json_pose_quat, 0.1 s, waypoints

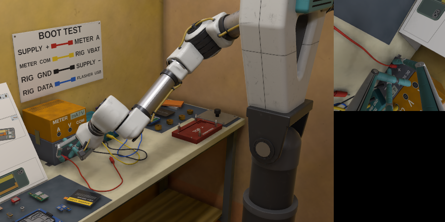R 677 35 29, 69 1 -72, 72 2 69, 46, tips 0 53 154, 18 6 198, -14 7 201. Base. Camera -296 766 646, 57 -74 -36, -79 -62 1
{"arm": {"position": [0.677, 0.035, 0.029], "rotation": [0.262, 0.647, 0.665, 0.266], "gripper": 0.046, "thumb": [0.000, 0.053, 0.154], "index": [0.018, 0.006, 0.198], "middle": [-0.014, 0.007, 0.201]}, "base": [0.000, 0.000, 0.000]}

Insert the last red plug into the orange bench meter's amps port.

{"arm": {"rotation": [0.258, 0.650, 0.665, 0.262], "gripper": 0.040, "index": [0.012, 0.006, 0.199], "middle": [-0.011, 0.006, 0.200]}}
